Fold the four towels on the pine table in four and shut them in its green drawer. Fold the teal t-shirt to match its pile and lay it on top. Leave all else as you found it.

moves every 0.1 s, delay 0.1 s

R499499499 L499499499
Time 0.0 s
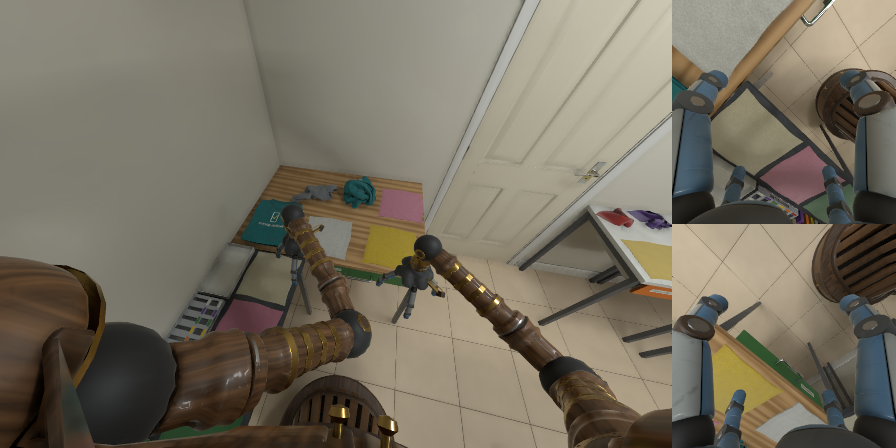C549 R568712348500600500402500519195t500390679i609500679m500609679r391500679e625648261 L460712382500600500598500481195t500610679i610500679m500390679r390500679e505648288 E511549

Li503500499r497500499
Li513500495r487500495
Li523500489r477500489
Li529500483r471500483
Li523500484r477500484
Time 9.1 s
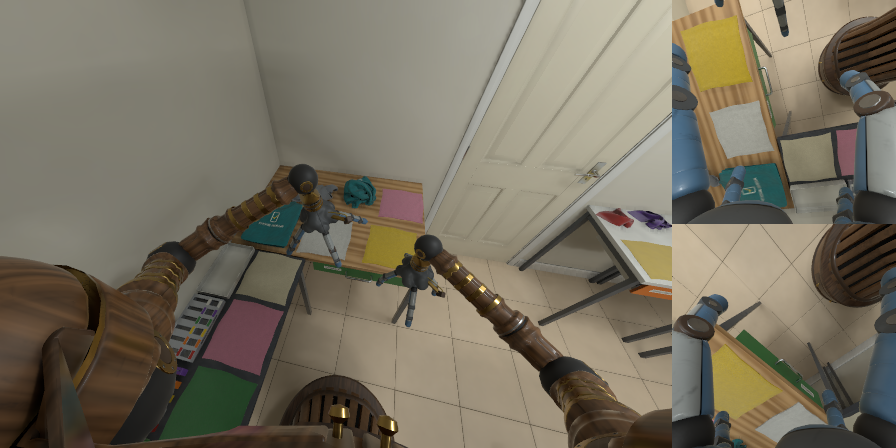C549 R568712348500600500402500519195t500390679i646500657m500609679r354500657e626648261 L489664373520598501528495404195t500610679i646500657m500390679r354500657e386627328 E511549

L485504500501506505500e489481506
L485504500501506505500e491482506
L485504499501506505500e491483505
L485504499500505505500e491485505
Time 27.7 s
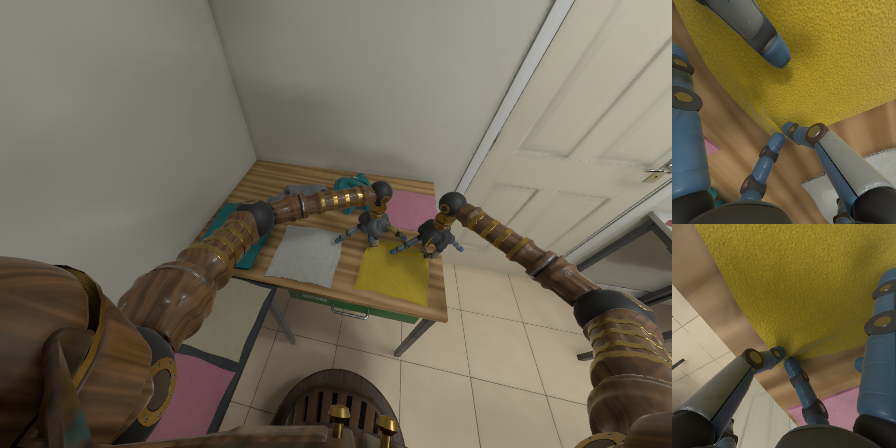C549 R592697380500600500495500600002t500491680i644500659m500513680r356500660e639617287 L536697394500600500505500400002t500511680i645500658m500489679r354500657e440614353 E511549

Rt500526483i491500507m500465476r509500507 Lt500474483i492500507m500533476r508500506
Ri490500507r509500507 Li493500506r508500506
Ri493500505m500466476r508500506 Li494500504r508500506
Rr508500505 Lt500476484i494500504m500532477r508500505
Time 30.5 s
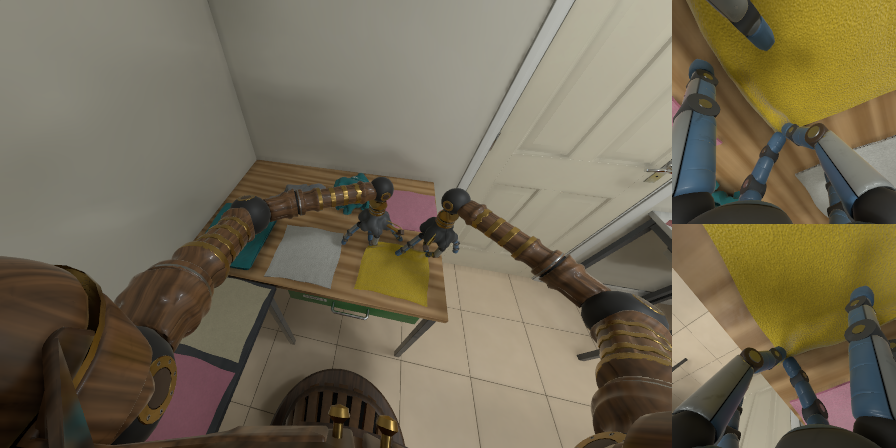C549 R591691377500600500495500600001t500491680i622500675m500511679r385500677e641616285 L535691392500600500505500400000t500509679i626500673m500490679r385500677e438611354 E511549

hold
hold
hold
hold
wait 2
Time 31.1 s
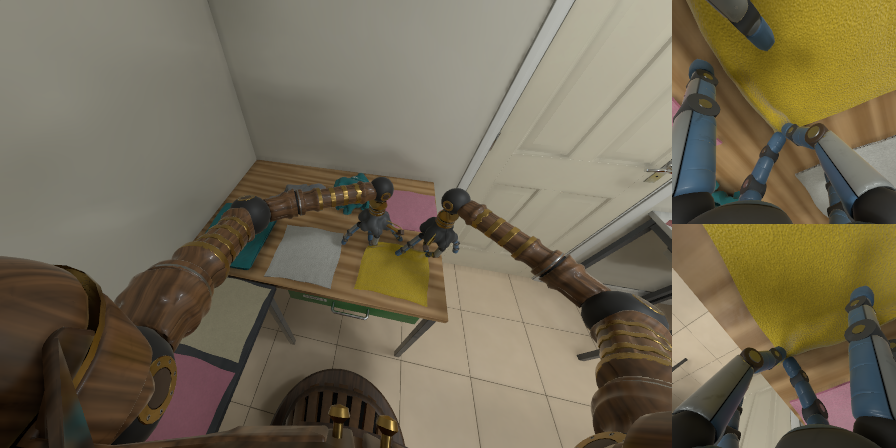C549 R591691377500600500495500600001t500491680i622500675m500511679r385500677e641616285 L535691392500600500505500400000t500509679i626500673m500490679r385500677e438611354 E511549

hold
hold
hold
hold
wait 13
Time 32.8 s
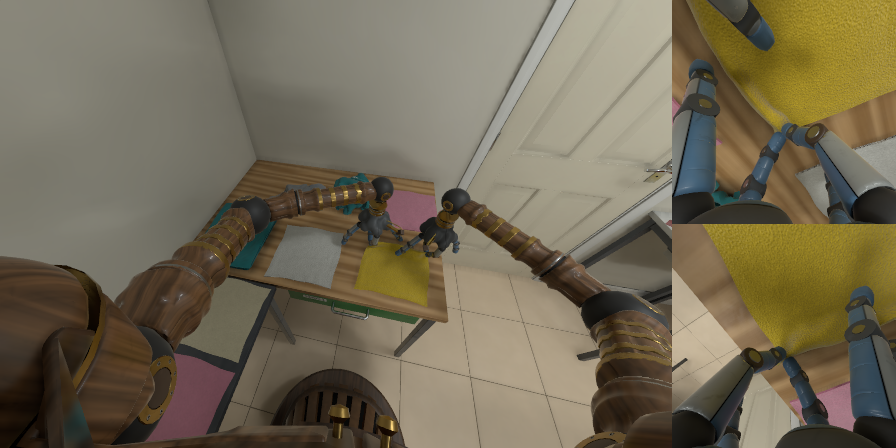C549 R591691377500600500495500600001t500491680i622500675m500511679r385500677e641616285 L535691392500600500505500400000t500508679i626500673m500490679r385500677e438611354 E511549

hold
hold
hold
hold
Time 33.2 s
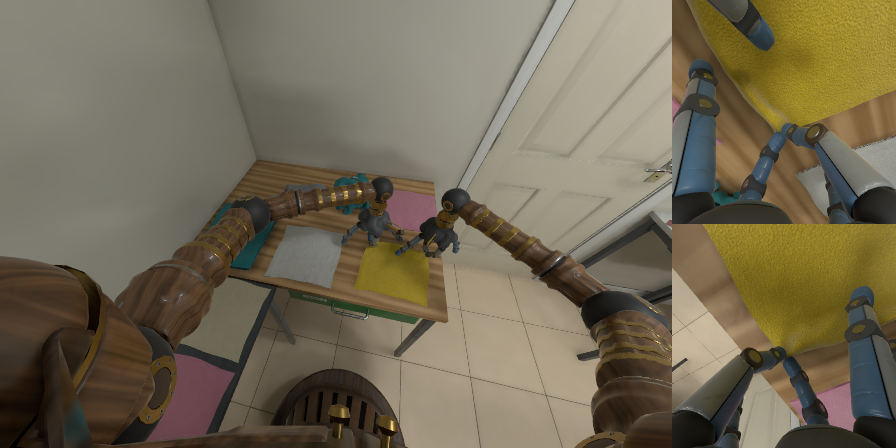C549 R591691377500600500495500600001t500491680i622500675m500511679r385500677e641616285 L535691392500600500505500400000t500508679i626500673m500490679r385500677e438611354 E511549

hold
hold
hold
hold
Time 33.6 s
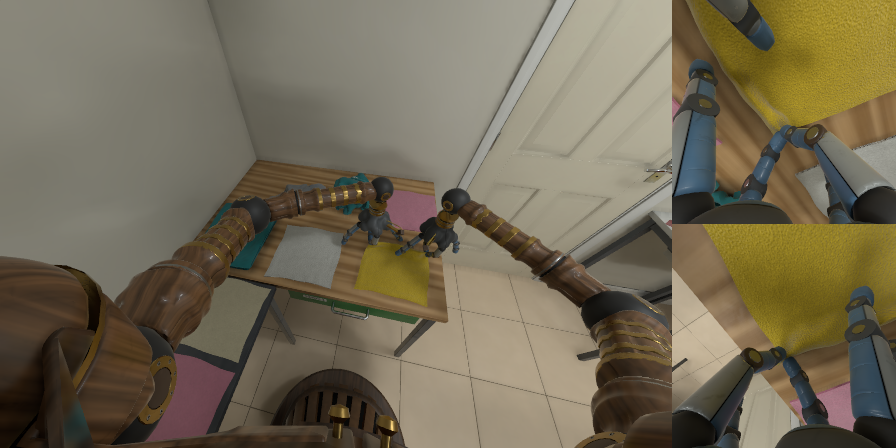C549 R591691377500600500495500600001t500491680i622500675m500511679r385500677e641616285 L535691392500600500505500400000t500506678i626500673m500493677r385500677e438611354 E511549

Lm500528479
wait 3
Lt500483488i505500496m500524482r497500499
L500500500t500502496i510500493m500503494r486500493
L501500501t500519500i517500487m500482500r478500488
L501501502t500529502i516500488m500473503r483500490
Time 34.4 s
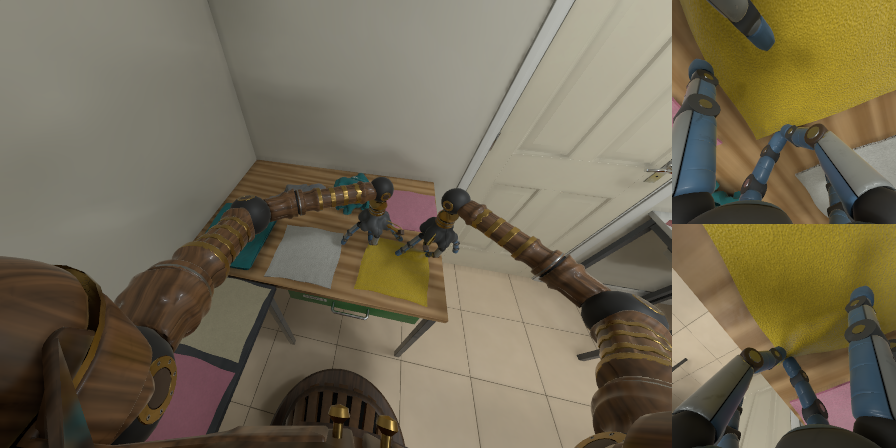C549 R591691377500600500495500600001t500491680i622500675m500511679r385500677e641616285 L535691392500600500505500400000t500508677i629500671m500493675r377500674e438611354 E511549

L501501502t500520502m500472505r485500489
L502501501t500514501r490500492
L502501501t500505500i505500496r491500492
L501501501i504500496m500498500
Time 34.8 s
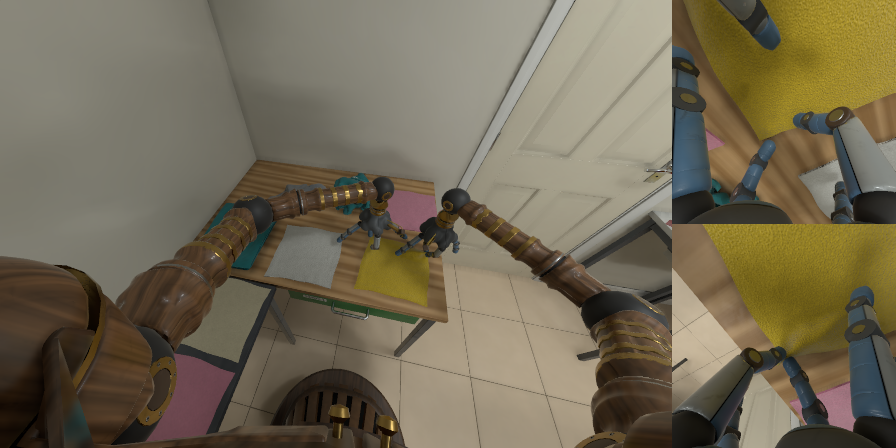C549 R591691377500600500495500600001t500491680i622500675m500511679r385500677e641616285 L536692393500600500505500400049t500534679i643500661m500465679r357500661e440611354 E511549

L501501502i503500497
L501501502t500499500i503500497m500501500r495500496
L502501502i504500496r495500496
L502501501
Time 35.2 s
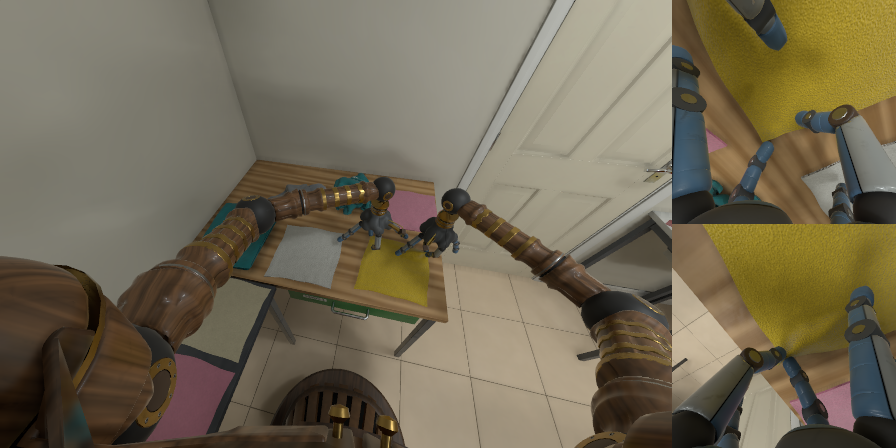C549 R591691377500600500495500600001t500491680i622500675m500511679r385500677e641616285 L537693394500600500505500400051t500535679i643500661m500465679r358500661e442611354 E511549

L501500501i505500496r497500497
Li503500497
L500499500i503500497
Li501500499
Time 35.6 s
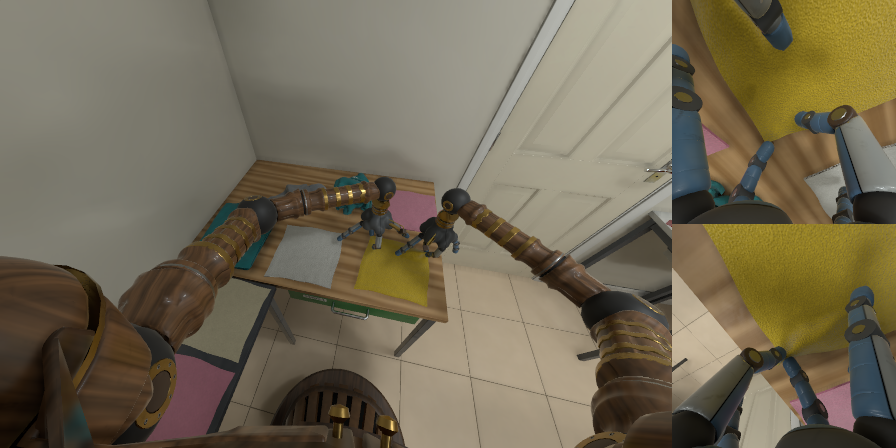C549 R591691377500600500495500600001t500491680i622500675m500511679r385500677e641616285 L538693395500600500505500400050t500535679i645500658m500465679r354500658e442611354 E511549

hold
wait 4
L499501499
L499502499
L499504499
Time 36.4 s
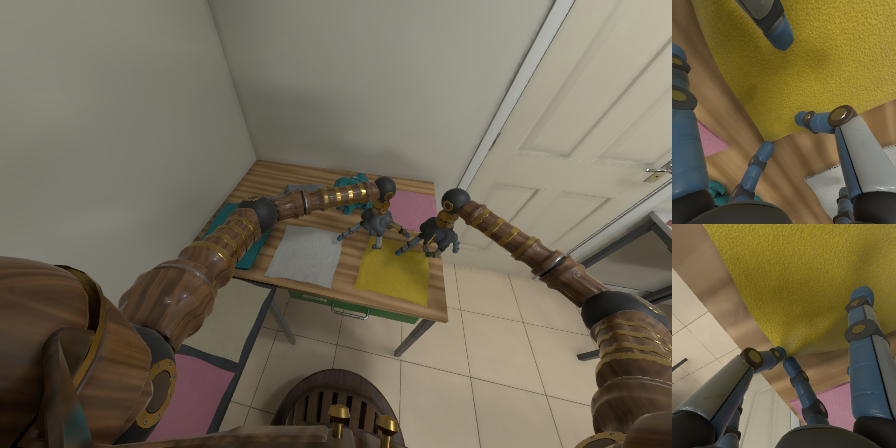C549 R591691377500600500495500600001t500491680i622500675m500511679r385500677e641616285 L538694395500600500505500400050t500535679i646500657m500465679r354500657e443612353 E511549

L499505499
L499505499
L498505499
L498504499
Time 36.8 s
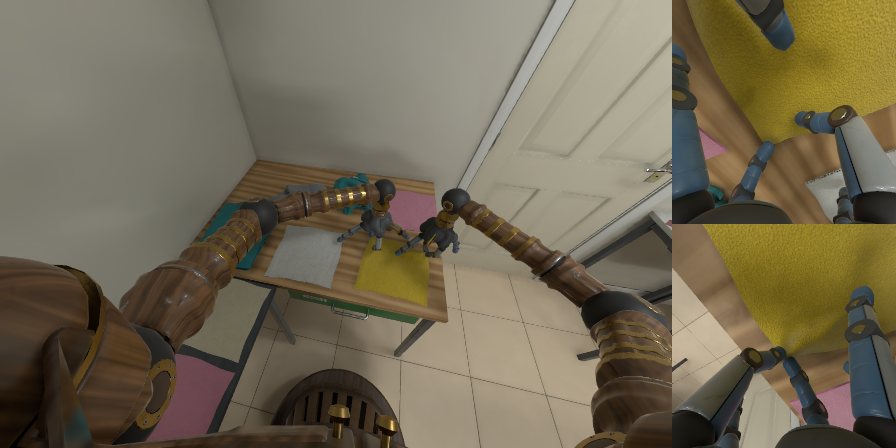C549 R591691377500600500495500600001t500491680i622500675m500511679r385500677e641616285 L538696395500600500505500400050t500535679i646500657m500465679r354500657e443613353 E511549

L498503499
hold
hold
Lt500498500m500503500
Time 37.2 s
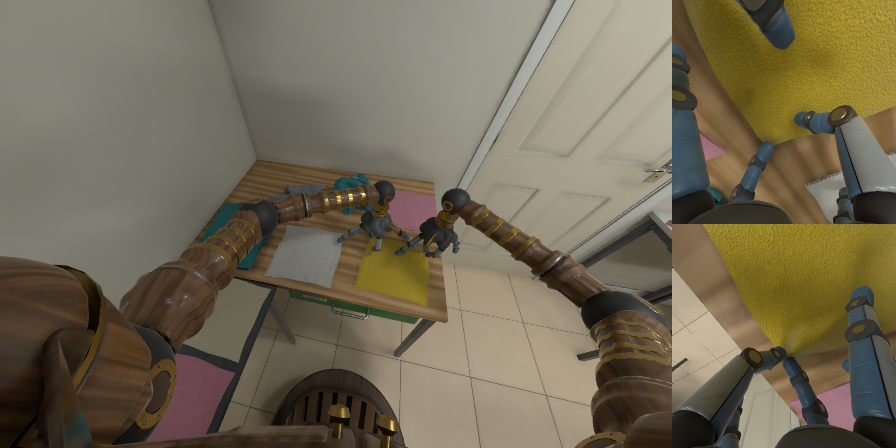C549 R591691377500600500495500600001t500491680i622500675m500511679r385500677e641616285 L538697395500600500505500400049t500534679i646500657m500466679r354500657e443613353 E511549

Lt500492500m500508500
Lt500489500m500512500
Lt500489500m500512500
Lt500496498i499500501m500506497r501500501
Lt500488494i494500505m500518491r506500505
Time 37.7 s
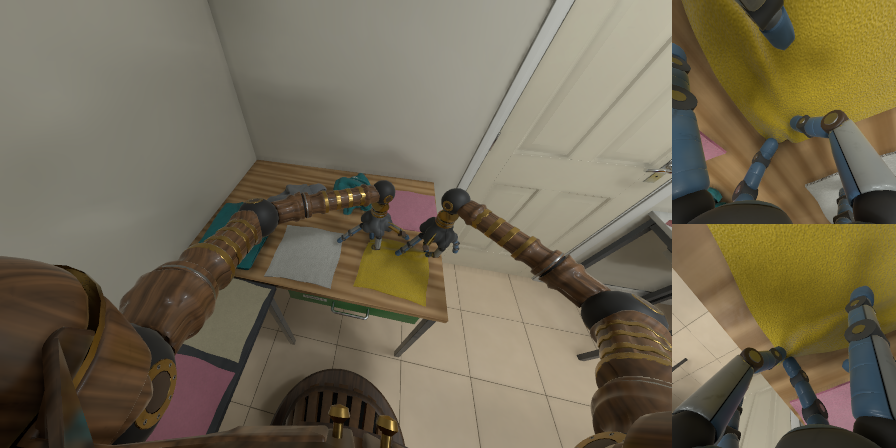C549 R591691377500600500495500600001t500491680i622500675m500511679r385500677e641616285 L538697395500600500505500400026t500523679i646500657m500478679r354500657e443613353 E511549

Lt500481490i493500506m500527484r507500506
L499500500t500481490i492500506m500526485r508500506
Lt500489494i492500506m500516490r508500506
Lt500491495i492500506m500514491r508500506
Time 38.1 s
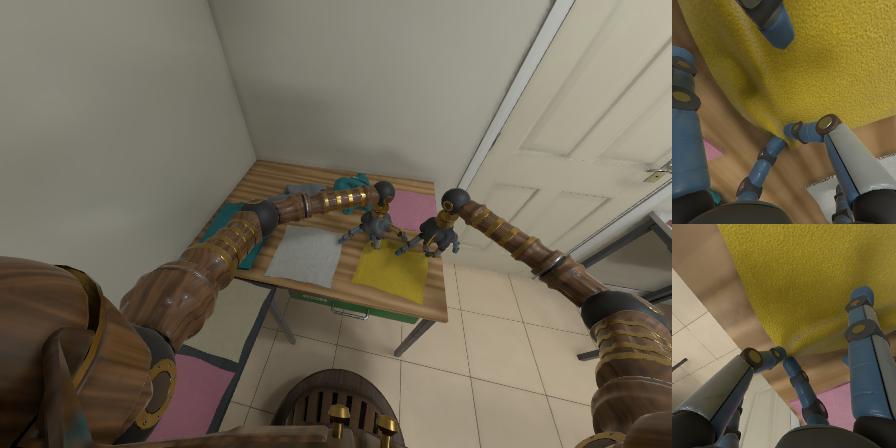C549 R591691377500600500495500600001t500491680i622500675m500511679r385500677e641616285 L538698395500600500505500400003t500513673i638500664m500491672r362500664e443613352 E511549

Lt500492496i492500505m500511493r508500505
Lt500494497i492500505m500510495r508500505
Lt500495497i492500505m500508495r508500505
Lt500496498i492500505m500507497r508500505
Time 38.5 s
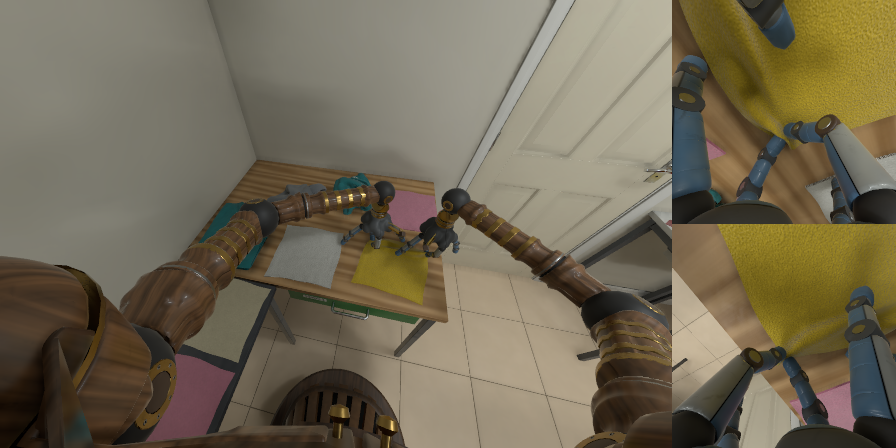C549 R591691377500600500495500600001t500491680i622500675m500511679r385500677e641616285 L538697395500600500505500400003t500513674i629500670m500490673r371500670e443613353 E511549

Lt500497499i491500505m500505498r509500505
Lt500498499i492500504m500503498r508500504
Lt500498499m500502499r506500503
Lt500499500i495500502m499500500r505500502
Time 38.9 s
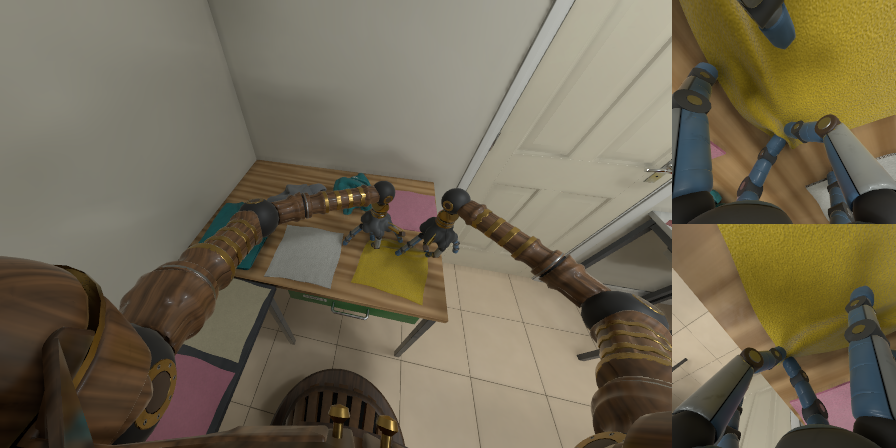C549 R591691377500600500495500600001t500491680i622500675m500511679r385500677e641616285 L538697395500600500505500400004t500514675i620500675m500490673r381500675e443613353 E511549

Lt500500501m500499501
Lt500499500i499500500m500501500r499500500
Lt500492496i504500498m500511494r495500498
Lt500485491i503500499m500521486r496500498
Lt500485491i501500500m500521486r500500499
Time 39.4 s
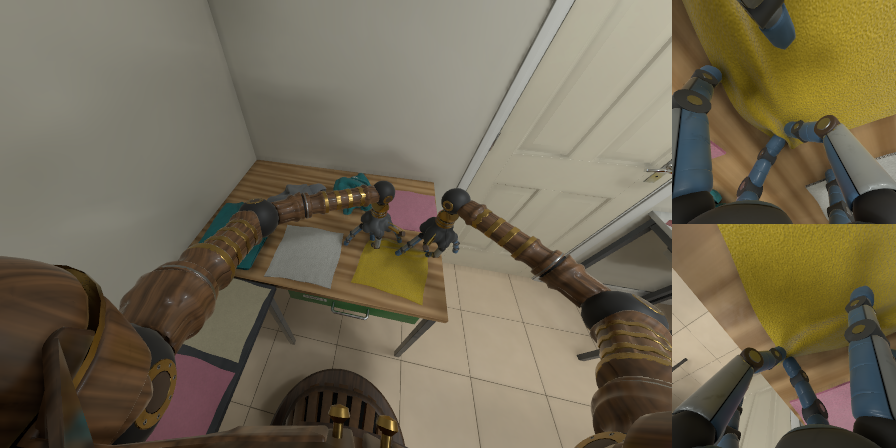C549 R591691377500600500495500600001t500491680i622500675m500511679r385500677e641616285 L538697395500600500505500400004t500513676i619500675m500490674r381500676e443613353 E511549

Lt500485491i497500501r502500501
Li496500502r503500501
hold
Lt500485490r502500501
Li498500501
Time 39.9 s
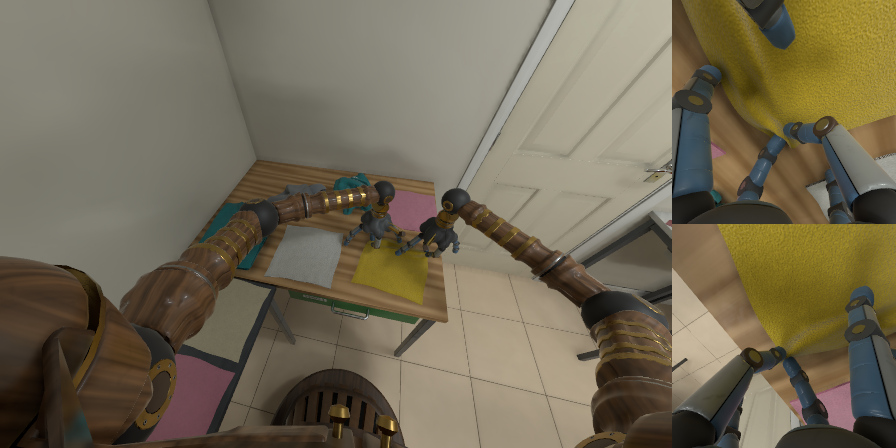C549 R591691377500600500495500600001t500491680i622500675m500511679r385500677e641616285 L538697395500600500505500400002t500512675i617500676m500490674r384500677e443613353 E511549

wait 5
R498495497501500499500 L498496497501500500500e499496502
R497491495503500499500e504495498 L497492495503500499500
R497486493504500499500 L496486493504500499500
R496483491505500498500 L496483491505500498500
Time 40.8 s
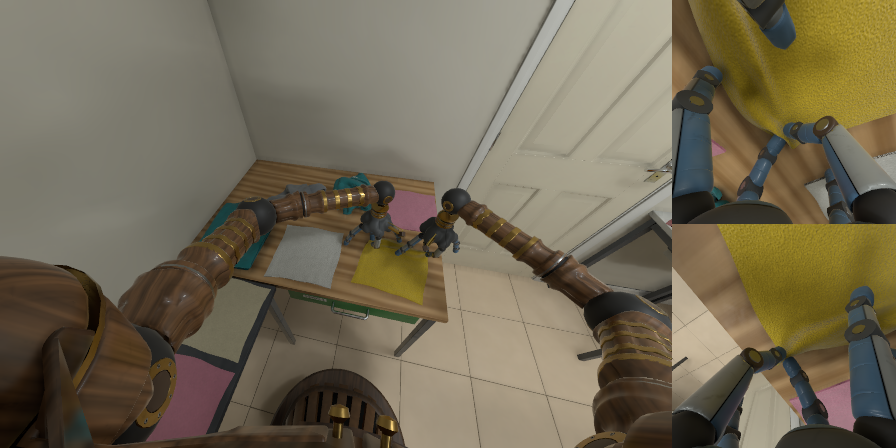C549 R590689376501600503495497600001t500491680i622500675m500511679r385500677e643614282 L537695394501600503505503400002t500512675i616500677m500490674r384500677e439612353 E511549

R495483489505500498500 L496482490505500498500
R495484488505500498500 L495483489505500499500m500521485
R494485487505500498500 L495484488505500499500
R494487486505500499500 L494485488505500498500
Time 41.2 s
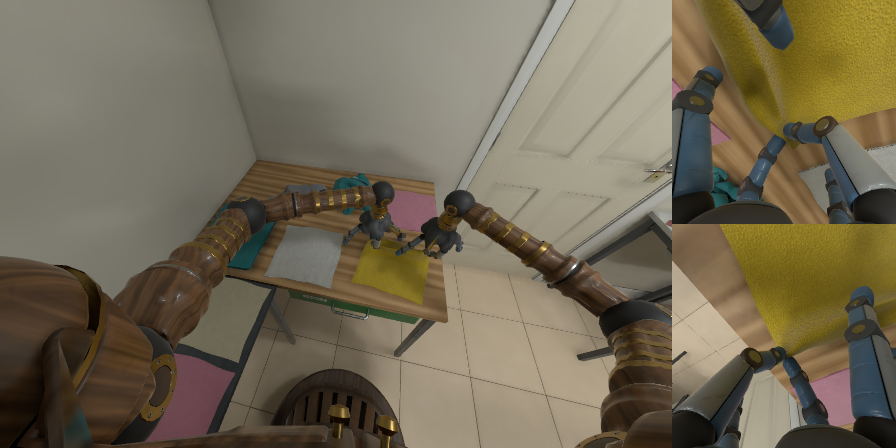C549 R589682372504599511495489599001t500491680i622500675m500512679r385500677e646614277 L536688390503599511505511401002t500512675i616500677m500490674r384500677e432612353 E511549

R493488485505500499500 L493486487505500498500
R493489483505500498500 L493487485505500498500e487498500
R492490482505500498500 L493489484505500498500
R492492482505500498500e505500489 L493490485506500499500
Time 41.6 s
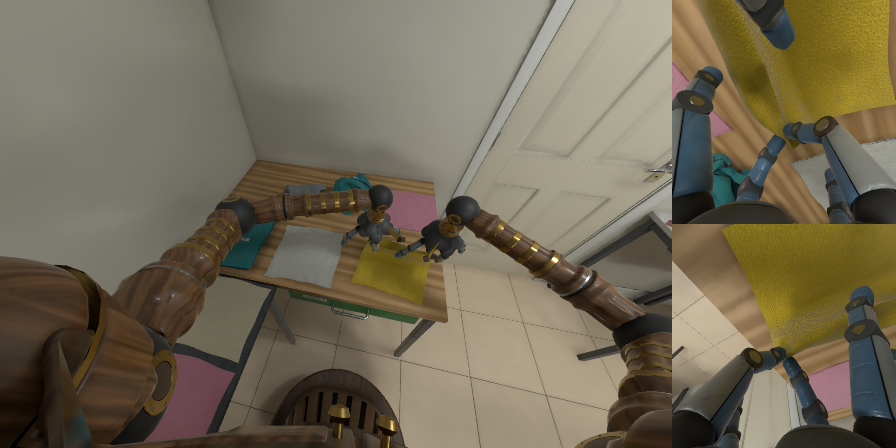C549 R586677365506598519494481598001t500491680i622500675m500512680r385500677e649615271 L534682384507598519506519402002t500512675i616500677m500490674r384500677e425611353 E511549

R491495482506500498500 L493492484506500499500
R492497482506500498500 L492493483505500498500
R492499481505500498500 L492496482505500498500
R492500481505500498500 L492498483506500498500
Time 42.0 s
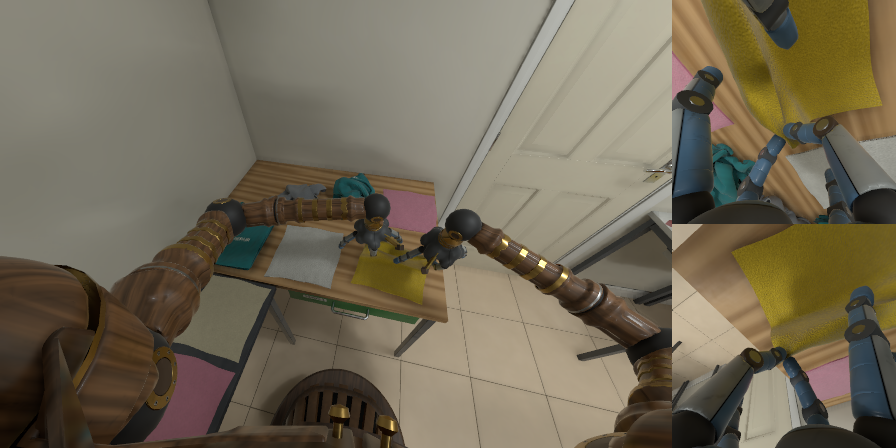C549 R583675358509596528494473596001t500491680i622500675m500512680r385500677e651617265 L531679378509596527506527404002t500512675i616500677m500490674r384500677e419613351 E511549

R491503481505500498500 L493501484505500498500e491504496
R491505481505500498500 L493502484505500499500e492503497
R492507482505500498500 L493504484505500499500e493505496
R493508483505500498500 L493506485505500498500
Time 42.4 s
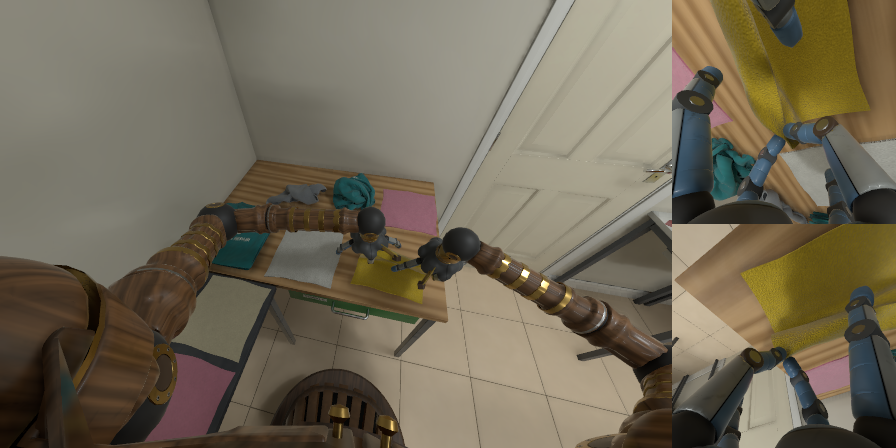C549 R580677350512593535493465594001t500491680i622500675m500512680r385500677e651620258 L528679371512593535507535406002t500512675i616500677m500490674r384500677e415615349 E511549

R493509484505500498500 L493507486506500498500
R492511485505500498500 L493509486506500499500
R493513485505500498500 L494510487505499499500
R494514486505500499500 L495511487505500498500
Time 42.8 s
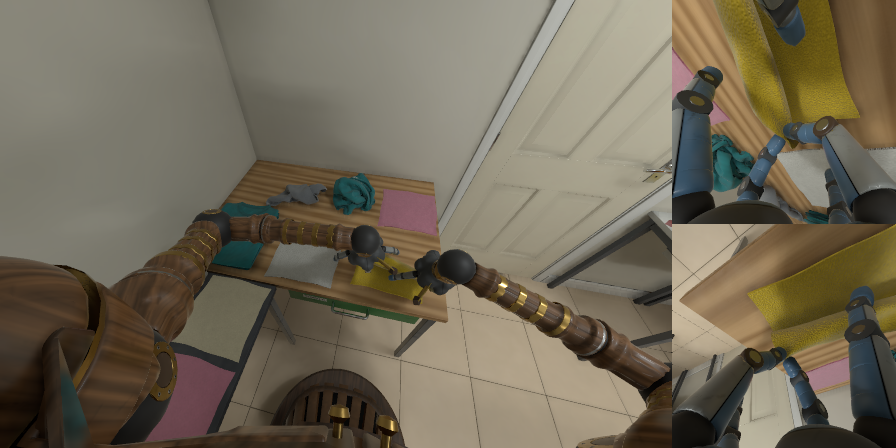C549 R577681344514589543492458590001t500492680i622500675m500512680r385500677e651624251 L526683366514589543508542410002t500512675i616500677m500490674r384500677e412619346 E511549

R495514487505500499500e500505487 L495512488505500498500e494507494
R495515488505500498500 L494514489505500499500e496506495
R495516489505500498500 L495515491505500499500e496508494
R495516490505500498500 L496514491505500498500e496509493
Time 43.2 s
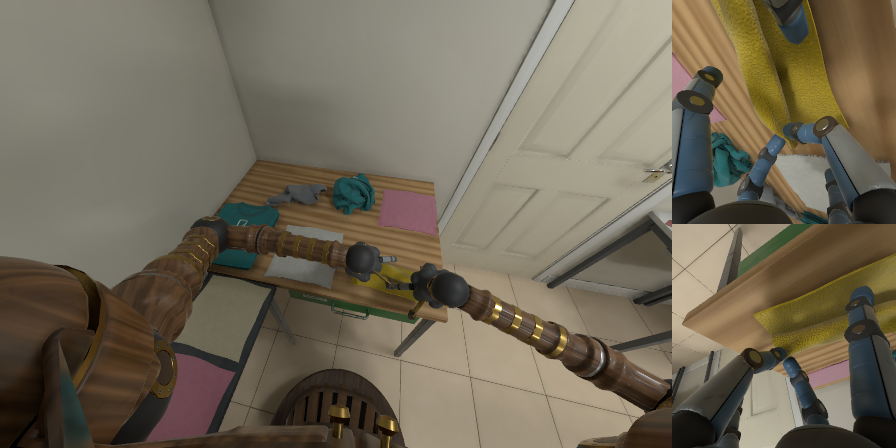C549 R576688339517585549491451587001t500492680i622500675m500512680r385500677e650627246 L524689362516585550509549413002t500512675i616500677m500490674r384500677e410623343 E511549

R496513492504499499500 L497511493505500498500t500486491
R497509495503500499500 L497508495
R499504497 L498504497501500500500
L499503499
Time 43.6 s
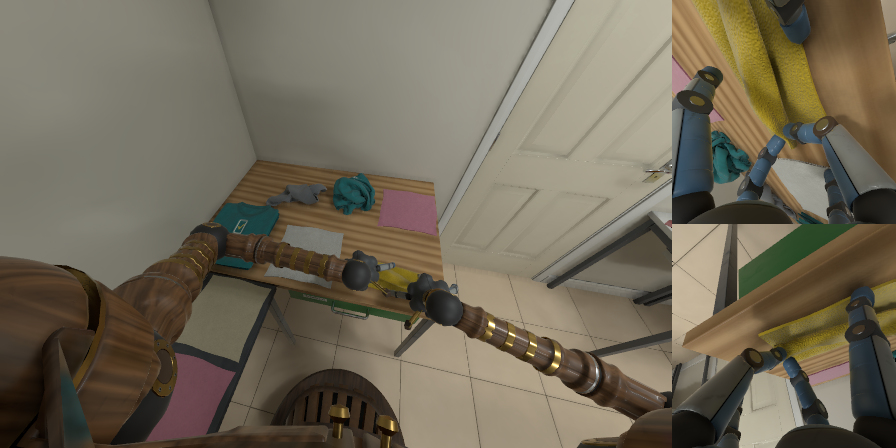C549 R574693337518582554490447584001t500492680i622502675m500512680r385500677e649629243 L523693360517582554510553416002t500512675i616500677m500490674r385497677e410625342 E511549

hold
hold
hold
hold
